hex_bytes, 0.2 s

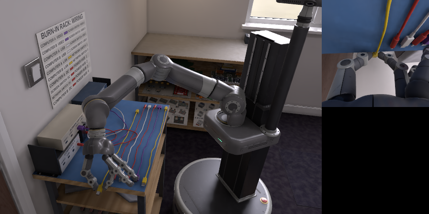R -200 744 656, 9 85 -52, 98 -15 -8, 13, tips 0 -20 176, 30 124 157, 0 16 178, -30 121 160. Base. Camera 756, 1 52 85, 100 -3 0

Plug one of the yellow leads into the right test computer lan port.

800800800800800800FFF8008847BC8007D982780071A7858007D4823800800800
